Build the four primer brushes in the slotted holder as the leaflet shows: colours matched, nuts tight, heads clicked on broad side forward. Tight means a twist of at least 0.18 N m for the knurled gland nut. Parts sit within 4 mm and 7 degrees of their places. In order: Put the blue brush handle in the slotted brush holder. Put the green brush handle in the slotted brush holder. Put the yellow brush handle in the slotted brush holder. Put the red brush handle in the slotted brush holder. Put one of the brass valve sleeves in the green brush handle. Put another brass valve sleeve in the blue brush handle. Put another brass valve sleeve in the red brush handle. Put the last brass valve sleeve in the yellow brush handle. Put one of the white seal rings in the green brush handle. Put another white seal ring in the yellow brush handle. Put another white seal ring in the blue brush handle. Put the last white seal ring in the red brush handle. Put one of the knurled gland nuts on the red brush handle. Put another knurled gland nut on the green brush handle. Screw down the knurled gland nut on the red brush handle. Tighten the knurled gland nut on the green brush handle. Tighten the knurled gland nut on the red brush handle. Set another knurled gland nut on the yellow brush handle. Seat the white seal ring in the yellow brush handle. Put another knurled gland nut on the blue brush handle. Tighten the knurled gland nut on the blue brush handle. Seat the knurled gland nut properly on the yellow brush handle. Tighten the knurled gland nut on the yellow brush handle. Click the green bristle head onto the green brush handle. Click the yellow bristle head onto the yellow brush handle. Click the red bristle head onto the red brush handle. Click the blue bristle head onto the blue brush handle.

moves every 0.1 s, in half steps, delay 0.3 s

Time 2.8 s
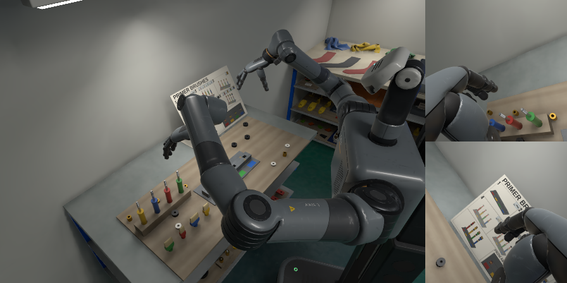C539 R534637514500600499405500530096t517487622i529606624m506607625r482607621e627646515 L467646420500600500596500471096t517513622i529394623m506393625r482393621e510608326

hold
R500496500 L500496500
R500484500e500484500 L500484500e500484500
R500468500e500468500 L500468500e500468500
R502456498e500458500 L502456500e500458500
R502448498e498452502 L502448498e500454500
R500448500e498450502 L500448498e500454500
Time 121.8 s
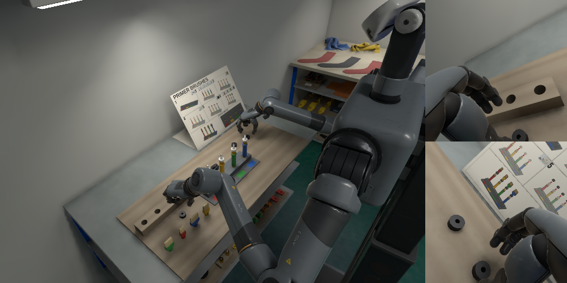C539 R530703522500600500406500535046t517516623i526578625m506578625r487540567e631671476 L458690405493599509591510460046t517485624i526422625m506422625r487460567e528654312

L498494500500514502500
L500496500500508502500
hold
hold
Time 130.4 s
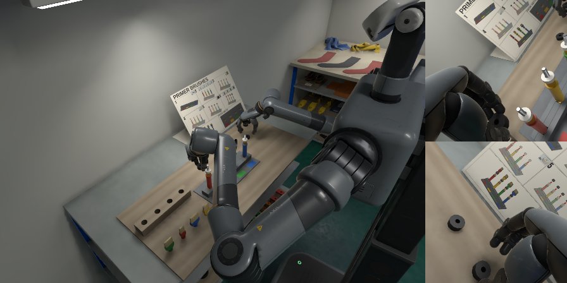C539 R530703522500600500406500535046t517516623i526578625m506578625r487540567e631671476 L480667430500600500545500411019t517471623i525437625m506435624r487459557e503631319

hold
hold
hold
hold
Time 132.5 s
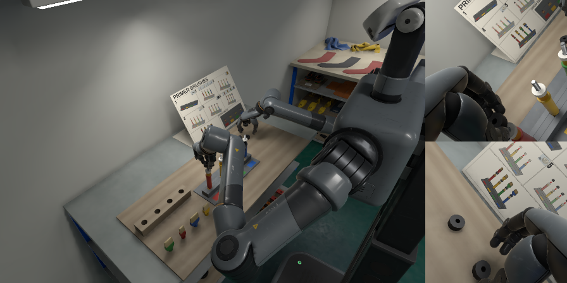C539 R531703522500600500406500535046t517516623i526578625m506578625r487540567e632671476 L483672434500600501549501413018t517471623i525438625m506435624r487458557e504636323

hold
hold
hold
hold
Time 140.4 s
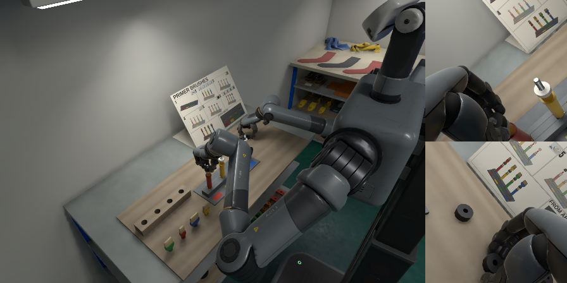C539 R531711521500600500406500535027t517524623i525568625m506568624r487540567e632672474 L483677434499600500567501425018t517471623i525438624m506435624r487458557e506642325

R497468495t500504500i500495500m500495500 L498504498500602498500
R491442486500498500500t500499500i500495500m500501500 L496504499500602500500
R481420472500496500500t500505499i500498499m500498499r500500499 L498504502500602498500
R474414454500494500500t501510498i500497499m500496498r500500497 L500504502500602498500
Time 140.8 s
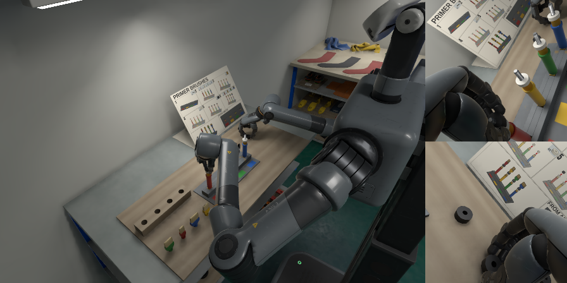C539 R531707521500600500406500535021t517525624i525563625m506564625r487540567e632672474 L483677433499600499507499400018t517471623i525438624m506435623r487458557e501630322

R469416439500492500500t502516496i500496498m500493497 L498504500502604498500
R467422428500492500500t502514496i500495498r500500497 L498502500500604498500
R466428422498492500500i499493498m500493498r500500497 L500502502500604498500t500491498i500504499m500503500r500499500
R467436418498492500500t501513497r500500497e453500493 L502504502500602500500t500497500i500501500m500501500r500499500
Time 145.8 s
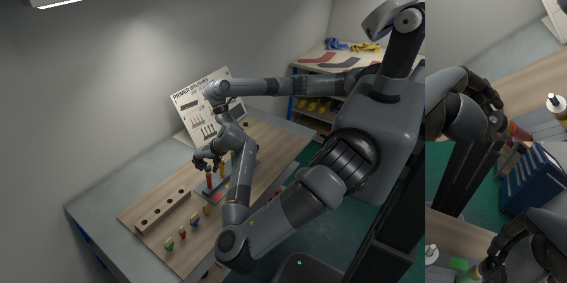C539 R509673464500600500548500412019t516527623i525562625m506563625r486543556e580630498 L483678433500600500590500457034t517479624i526428625m506428625r487460566e505646333

Lt500492500i499507500m500508500
Lt500494500i499506500m500505500
Lt500494499i500502500m500503499
Lt500498500i500503500m500503500
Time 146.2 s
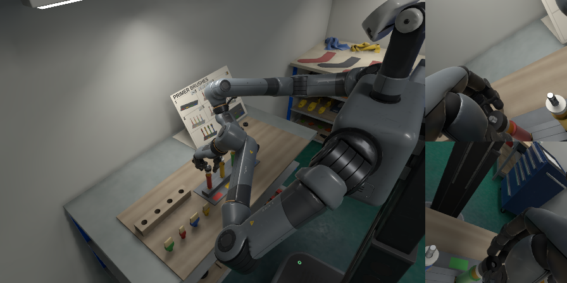C539 R509674464500600500548500412019t516527623i525562625m506563625r486543556e580631498 L483678433500600500590500457030t517477624i526430625m506430625r487460566e505646333

Li500505500m500501500
L500500500500498500500t500497499i500503499m500503499
Rt502513497i500494498 Lt501491498i500503499m500504498r500500497
hold
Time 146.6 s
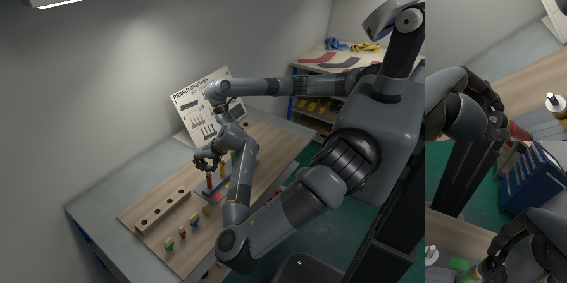C539 R509673464500600500548500412019t516527623i525562625m506563625r486543556e580631498 L483678433500600500590500457022t517473624i525435625m506434625r487460566e505646333

Lt501491498i500504499m500505499r500500497
Lr500500497
R502510498e501494504 Lr500500497
R505524497500502500500e504490509 L500500500500504500500m500505498
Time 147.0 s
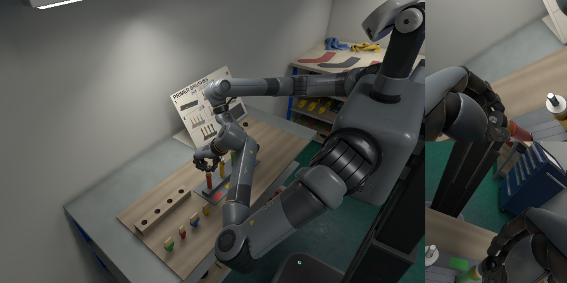C539 R509674464500600500548500412019t516527623i525562624m506563625r486543556e580631498 L483678433500600500591500458020t517471623i525436624m506434624r487460564e505646333

R505520497500536500500e532500525 L500500500500534500500r500500497
R502508498500580500500e565524533 L500500500500572500500
R502506500500604500500e587540534 L500502498500592500500t500490498i500505499m500505498r500499497
R502506502500610502500 L500500498502598500500t500489497m500506498
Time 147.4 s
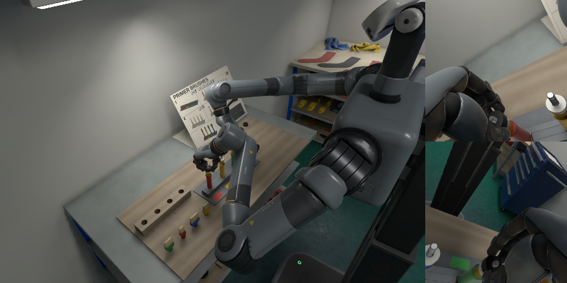C539 R510676463500600500544500410019t516527623i525562624m506563624r486543556e581629499 L483678433500600500589500454019t517471623i525436624m506435625r487460561e505646333

R500506502498610502500 L498500500502598498500t500488497i500506499
R500506502498610502500 L496502499502598498500r500499499
R500506502498610502500 L496502499502598498500e475458515
R500506500500610502500 L496500499500598498500r500499499
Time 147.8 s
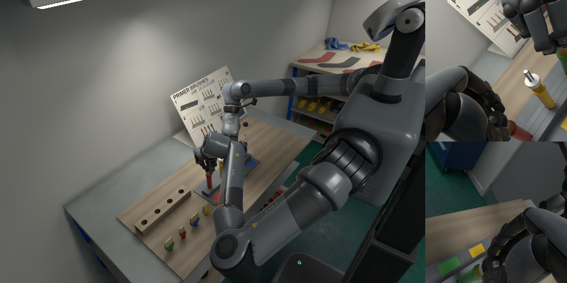C539 R510676463500600501471501404019t516527623i525562624m506563624r486543556e597635506 L483678433499600499540500408019t518471623i525436624m506435624r487459558e503635322

R500506500500610502500e537550477 L498500500500598500500
R498506500498610502500 L498500502500598500500
R498504502498612502500 L498500502500598498500
R498504502500612500500 L500500500500600498500
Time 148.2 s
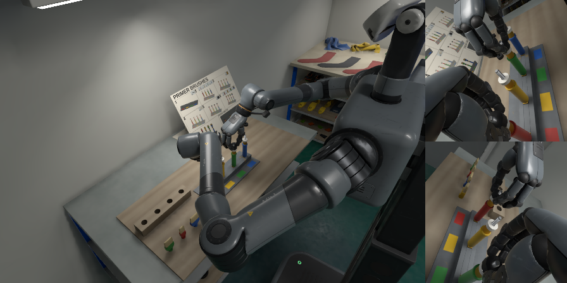C539 R510677464500600501410501456019t516527623i525562624m506563624r486543556e612640508 L483678433499600499469499405019t518471623i525436625m506435624r487458557e498625325

R500504500500612500500e445542446 L500500500500600500500
R500504500502608500500t502512498i500496499m500494498 L500500500500596500500t499490497i500505498
R500504500502580500500t501505499i500498499m500498499 L500500500498570500500t500496499i500502499m500502499
R500502498502544500500t500499500i500501500m500501500 L502500500498538500500t500501500i500499500m500499500
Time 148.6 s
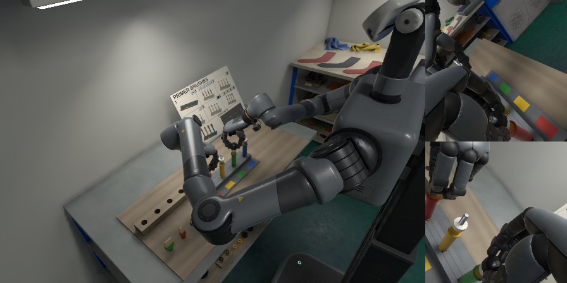C539 R509677464500600499411501546019t516527623i525562624m506563624r486543556e607655496 L483678433499600501409500459019t518471623i525436625m506435625r486458557e492627345

R502502498502522500500i500501500m500501500 L502500500498520500500i500499500
R502502500500518500500t500498500i500502500m500502500 L502498500498516500500t500502500i500498500m500498500
R502502500500518498500t500498500i500503500m500502500e487500491 L502500500500516500500t500502500i500497500m500498500
R500502502500516498500t500496500i501505500m500505500r500500501 L500500500500516500500t500505500i500495500m500495500r500500501
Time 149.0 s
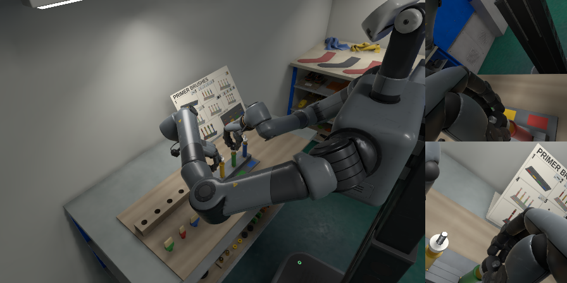C539 R509677463499600500436500577022t516525623i525563624m506564624r486543556e600658488 L483678433500600500400500494021t517473623i525435625m506434625r486458557e491627355

R498500500500516500500t501495500i501507500m500507500r500499505 L500500500500514500500t500505500i501494500m500495500r500501505
R500498500500516500500t501498500i501506500 L500500500500514500500
R502498500500516500500m500503500r500499505 L500500500500514500500r500501505
R500500500500516500500r500499505e487498493 L500500500500514502500t499501500r500501505e498490512
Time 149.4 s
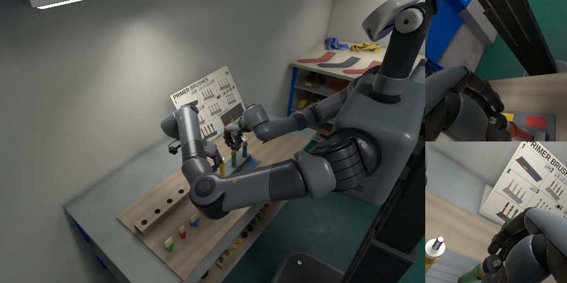C539 R509677464500600500446500584030t516522623i525568624m506569624r486543557e597659486 L483678433501600500400501505030t517477624i526431625m506429625r487458558e491627357

R498500498500516502500r500499505e485488505 L500500500500514502500r500501505
R487496481499510504500r500499504e462430556 L500500500500514500500e496486509
R492498488500512502500e443350605 L500500500500514500500
R507502514501516496500e457352591 L500500500500512500500r500500501e496488507
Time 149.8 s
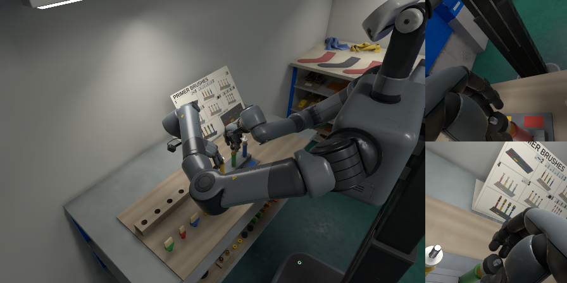C539 R509677463499600500457500590034t516521623i526571624m506572624r487541564e594658485 L483678433500600500401500516034t517478623i526428624m506428625r487460565e491625360

R513502519499512496500e486424542
R507500505r500500501
hold
hold
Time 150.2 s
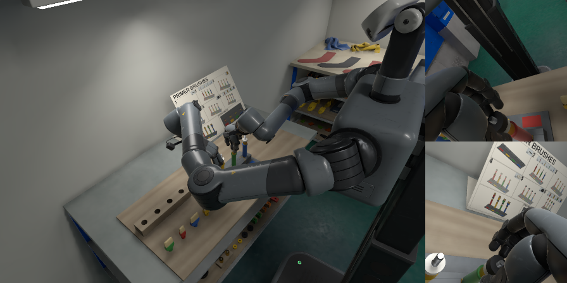C539 R509677464499600500465499594034t516521623i526571624m506572624r487541566e586634501 L483678433500600500403500524034t517479623i526428624m506428625r487460567e490623361

hold
R500500502500456498500 L498500500500458500500
R500500502500412498500 L500500500500418500500
R502498500500394500500e578448560 L502498498500404500500
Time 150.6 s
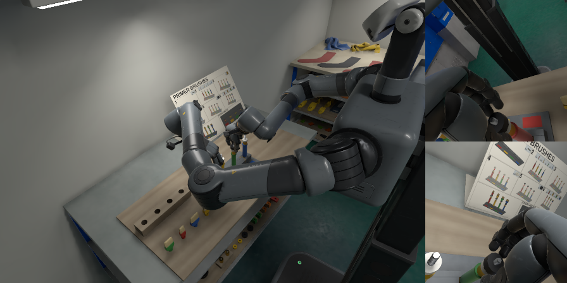C539 R509677463500600500465500594034t516521623i526571624m506572624r487541567e586634501 L483678433500600500403500524034t517479623i526428624m506428625r487460567e490623361

R504498499500392502500 L502498500500402498500
R504498499500392502500 L502500500500402498500e514492411
R502500498500394500500 L502500500500402498500
R500500498498396500500e535438521 L500500502502404500500
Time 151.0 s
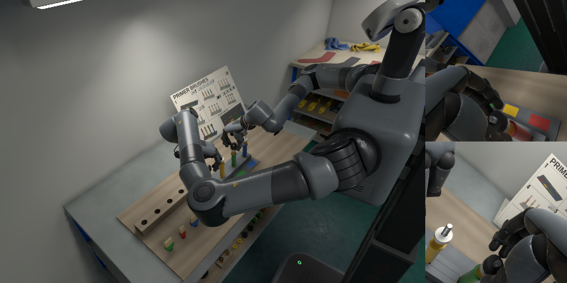C539 R509677464500600500412500548034t516521623i526571624m506572624r487541567e600624512 L483678433500600500409500459034t517479623i526428624m506428625r487460567e491624345

R500502498498398500500e509424514 L500500500502408500500
R500498498498408500500 L502500500502418500500
R500496502498420500500 L502500500502426498500
R500498502498426500500 L502500500502430498500e521518467
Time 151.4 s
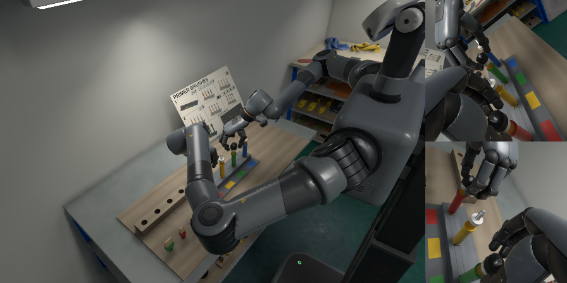C539 R510678463501600501404501472034t516521623i526571624m506572624r487541567e608611517 L482678433500600499458499409034t517479623i526428624m506428625r487460567e495620328

R498500500498426500500 L502500502500430500500
R498498498500422500500e465540489 L504500503500430500500e519540487
R501498496500416500500t500504500i500497500m500496500 L502498502500426500500t500496500i500504500m500505500
R502500498498406498500t500510500i499492500m500490500 L502500500500414502500t500490500i499509500m500510500
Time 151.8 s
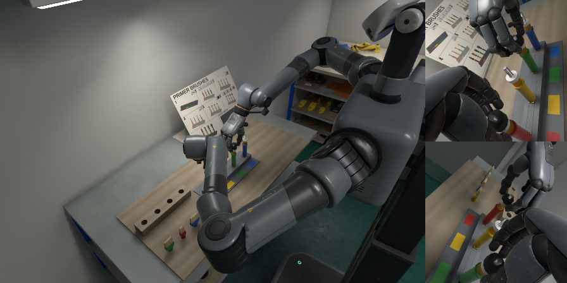C539 R509677464500600501434501425034t516521623i526571624m506572624r487541567e602603516 L482678433500600499511499401034t517479623i526428624m506428625r487460567e499623321

R498498498498396498500t500502500i500501500m500499500 L502500500500406502500t500498500i500501500m500501500
R498498498498392498500t501506499i500498500m500498499r500500498 L500500500500404502500t501493499i500503500m500503499r500500498
R498498498500410498500t501509497i500497499m500497498r500500497 L500500500500418502500t501490497i500504499m500504498r500500497
R500500498500450498500t501513497i499493499m500493498 L502500502500454502500t501486497i499507499m500507498
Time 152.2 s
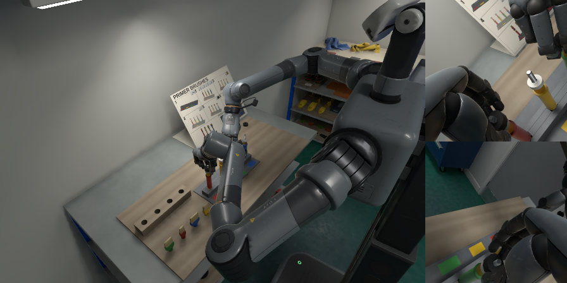C539 R510677464500600500497500400023t516527624i525567624m506566625r487541567e590612510 L483678433501600500567499426023t516473624i525434625m506434625r487460567e502634324

R502500498500502500500r500500497 L504498503500502502500t501489497r500500497
R502500498500556500500i499494499m500496499r500500497e543492529 L502500500500552502500t501493499i500503499m500504499r500500497
R502500500500594500500t501505499i500495499m500498500 L502500498500584500500
R502502500500608500500t501507499r500500497 L502500498500596500500t501492498i500504498m500505498r500500497
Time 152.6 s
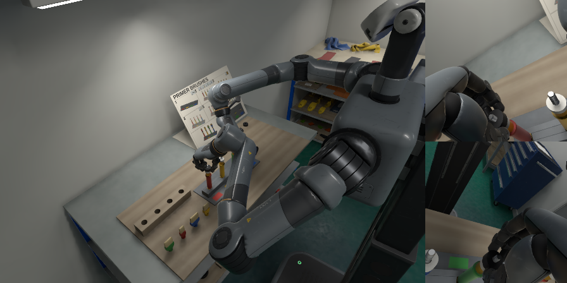C539 R509677463500600500534500406019t517530622i525567624m506565623r487541564e582614505 L483678433500600500588500452020t516470623i525434625m506434624r487460564e503641331

R500502500500606502500t502508498i500495499m500497499e580472538 L500500500500594500500t501490498i500505499
R500502500500594502500t502510498i500494499m500496499r500500497 L498500500502584498500t501489497m500506498r500500497
R500502502500582502500 L498500500502574498500r500499497
R500502500498578502500t502511497i499493498m500495498r500501497e546498513 L498500500500572500500
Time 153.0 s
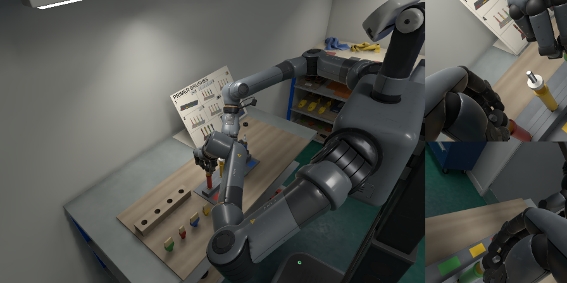C539 R509677463501600501461501408020t516529623i525567624m506565624r487541560e598610514 L483678433499600499540499408020t517470623i525434624m506434624r487460560e501628321

R501502496498578502500e544544507 L498500500500572500500
R501502496500580502500e541586498 L500500500500572498500t500490497i500506498r500499499
R500500500500590502500t502512497m500496499r500501499e527596487 L500500500500580498500
R500500502500600502500 L500500500500590498500
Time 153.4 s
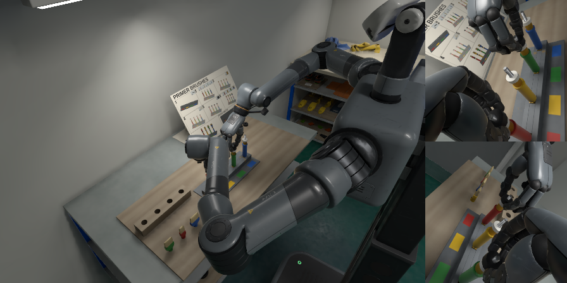C539 R509677464501600500416501446019t516530623i525566624m506564624r487541557e607610517 L483678433499600500486499401019t517470623i525434625m506434624r487459557e497620323

R498500502502606502500 L500498500500596498500
R496498501502610502500t502511497i500494499 L500498500500598500500t500491497i500504499m500505498r500499500
R498498500502610502500t501505499i500497499m500498499 L500498500500598500500t500496499i500502500m500502499
R500498500502608502500t500499500i500500499m500500499e423550446 L502498500500598500500t500501500i500499500m500499500r500501500
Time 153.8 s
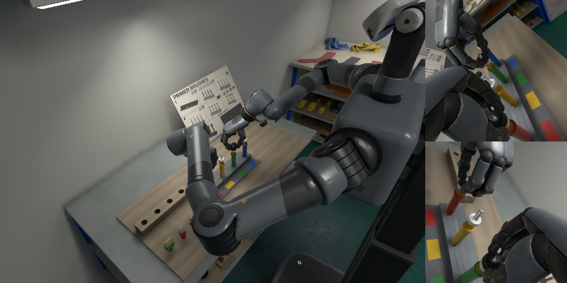C539 R510677464501600499401501515019t516530623i525566624m506564624r486542556e609628513 L482678433500600500430500429019t517470623i525435624m506434624r487458557e493623336

R500498500502578500500i500501500m500501500 L502498500500570500500r500501500
R500498500502534500500t500498500i500502500m500502500 L502498500498532500500t500502500i500498500m500498500
Ri500503500m500503500 L502498498498508500500t500502500i500498500m500498500
Rt500497500i500504500m500504500 Lt500504500i500496500m500496500
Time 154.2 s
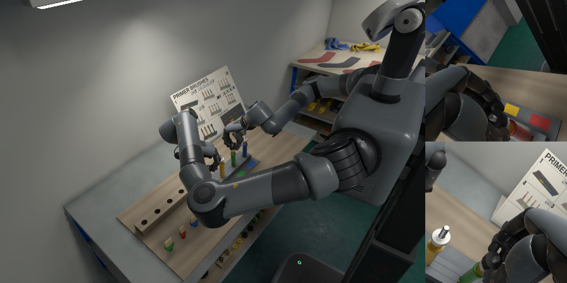C539 R509677464500600499436500577022t516527623i525567624m506565624r486542556e596639503 L482678433500600501401500486022t517472623i525433624m506433624r487458557e490624352

Rt500497500m500504500 Li500498500
Rt500496500m500503500r500499504 Lt500504500i500498500r500501504
Rt501497500m500502500r500498506 Li500498500r500501505
Rm500502500r500498507 Lm500499500r500500507
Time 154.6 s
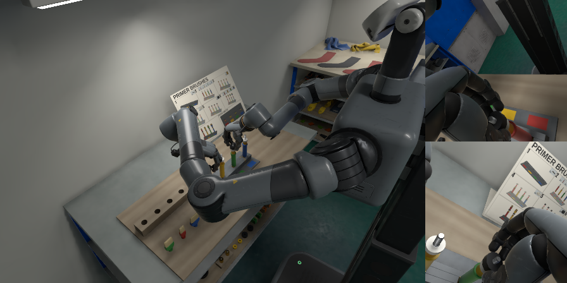C539 R509677464499600500438500579028t516525623i526571624m506569624r486542556e595639503 L483678433500600500401500489029t517475623i526430624m506429624r487458557e490624353

Rt501498500r500499506 Lt500502500r500501506
Rm500501500r500500504 Lr500501505
R502500498500498500500m500501501r500500503 L500500500500498500500
R500500498500464498500 L500500500500466500500
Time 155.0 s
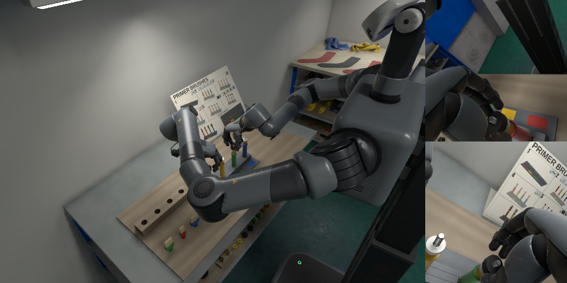C539 R509677464500600500438500579033t517522623i526572624m506571624r487540563e595639503 L483678433500600500401500489033t517478623i526428624m506428624r487459564e490624353

R500500500500420498500e556460546 L502500502500426500500
R502500498500396500500 L502500500500406500500
R503498496500390500500 L502500498500402500500e515486411
R502498498500390500500 L502500498500400498500
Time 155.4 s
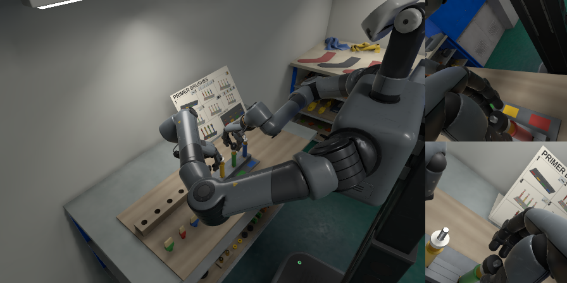C539 R509678464501600500419501558034t517522623i526572624m506573625r487540566e600635507 L482678433500600500407500463034t517479623i526428624m506428624r487460566e491625347

R500498498498390500500e527424530 L500500500502400498500
R500500498498398500500e498418520 L498500500502408500500
R498498502498408502500 L502500500502418500500e524504452
R498498502498414500500 L504500501502424500500e531546465
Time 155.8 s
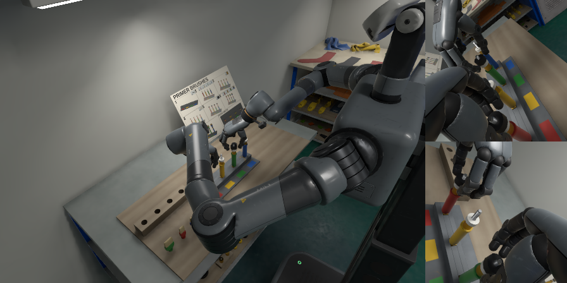C539 R510678464501600501401501490034t517522623i526572624m506573625r487540566e609626514 L483678433500600499448499414034t517479623i526428624m506428624r487460566e494622333

R498498500498416500500 L502500500502424500500e531558480
R498498498498416500500m500499500 L500500500500424500500i500499500
R500496498498408500500t500505501i500495501m500493500 L500500500500418500500t500495500i500505500m500506500
R500496498498398498500t500511501i499490501m500489500 L500500502500408500500t500489500i499511500m500511500
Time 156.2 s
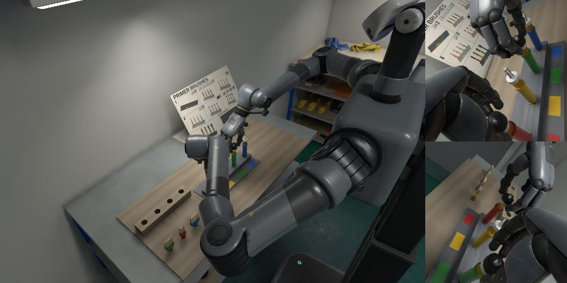C539 R510678464500600501435501424034t517522623i526572624m506573625r487540566e604611516 L483678433500600500514500401034t517479623i526428624m506428624r487460566e500627321

R498498498498392498500t500503500i500499500m500498499 L500500502500402502500t500498500i500501500m500501500
R498498498498390498500t500509498i500496499m500496499r500500498 L500500500500400502500t500494499i500502499m500502499r500499498
R498498498498418498500t499502499i500497499m500499499r500500501 L500500498500426502500t501489498i500503499m500503498r500500497
R499498496500462498500t500507498i499493499m500495499r500500499 L500500500500466502500t501487497i499506499m500507498
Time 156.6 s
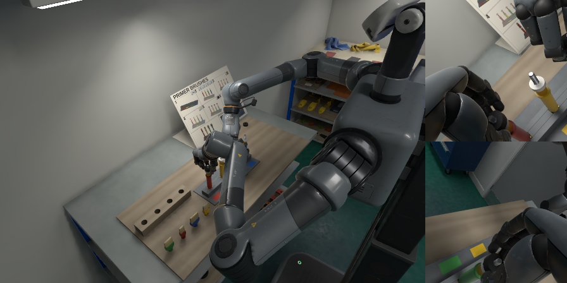C539 R510677463500600500503500400022t517527624i525566625m506565625r487540566e590615510 L483678433501600500572499430022t517473623i525434625m506434625r487460566e504639326

R502500498502518500500t501511498i499491499m500494499r500500498e514492511 L500500500498516502500r500500497
R502500500502572500500t501513497i499491498 L502500500498564502500i500505499m500507498r500500497
R502500500500602500500t501512498i499493499m500496499r500500497 L502500498500592500500t501491498
R502500500498610502500t502513497i499493498m500496498r500500497e591482546 L500500498502600500500t500490498r500500497
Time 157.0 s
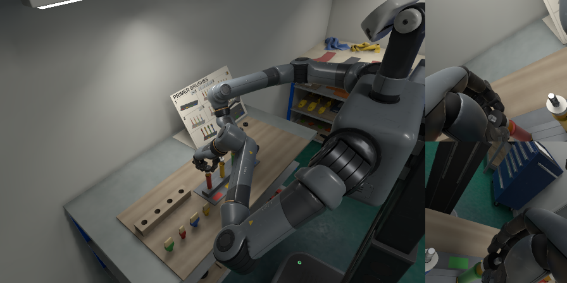C539 R509678463500600500531500405020t517528623i525565625m506564624r487540565e583616505 L483678433500600500588500452019t517470623i525435624m506434624r487460563e505645331

R500500500498604502500t503514497i499492498m500495498 L498500500502594500500
R500502502500594502500t503515496r500500497 L498500500502584498500r500499497
R500500500500588502500r500500497 L498500500502578498500
R500500498498584502500e547530507 L498500500500576500500
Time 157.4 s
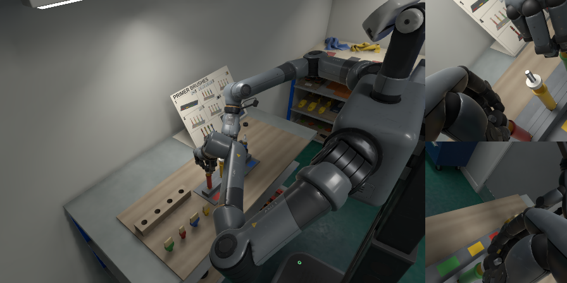C539 R510677463500600501457501410019t516528624i525565625m506564624r487540562e599612514 L483678433499600499537500407019t517470623i525435624m506434624r487460560e502632321

R500500498498582502500r500501498e544584494 L498500500500576500500t500490497r500499499
R500500500500590502500e536600485 L498500500500582498500
R498498502499602504500 L500500500500590498500
R498498502501608504500t503514496i499491497r500501499 L500500500502598498500
